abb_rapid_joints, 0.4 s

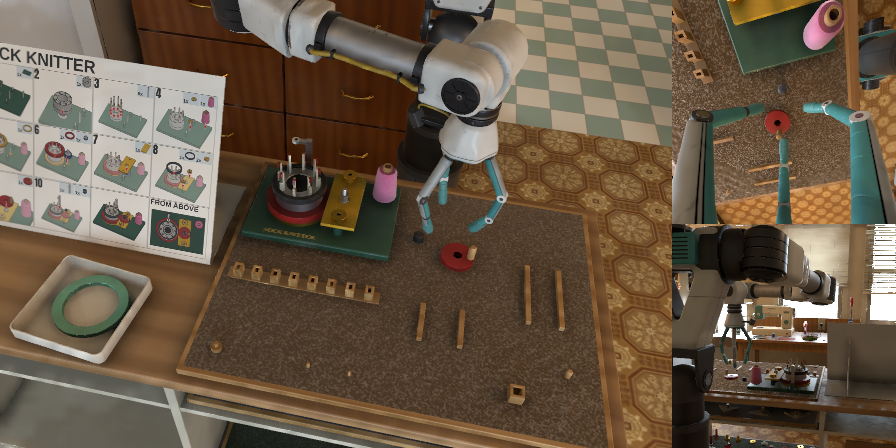R joints 80 19 -87 92 -101 91 115, 466 48 885, -1 -1 -100, -75 66 0, 67, tips 0 -40 199, 35 20 199, -35 20 199. Torso joints 373. Base. Camera 1184 8 1583, -68 -13 -72, -23 97 4
MoveAbsJ [79.6,18.9,-86.9,92.3,-101.4,90.5,114.6], vmax, fine, tool0;
g_MoveTo 67.5;
Set_thumb [0.0,-40.2,199.1];
Set_index [34.8,20.0,199.4];
Set_middle [-34.7,20.1,199.4];
Set_torso [372.7];
Set_base [0.0,0.0,0.0];

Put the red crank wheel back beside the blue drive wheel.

MoveAbsJ [78.7,14.3,-87.8,85.3,-102.6,88.1,105.1], vmax, fine, tool0;
g_MoveTo 67.8;
Set_thumb [0.0,-40.4,199.1];
Set_index [35.4,20.5,199.5];
Set_middle [-35.3,20.6,199.4];
Set_base [0.1,0.0,0.0];
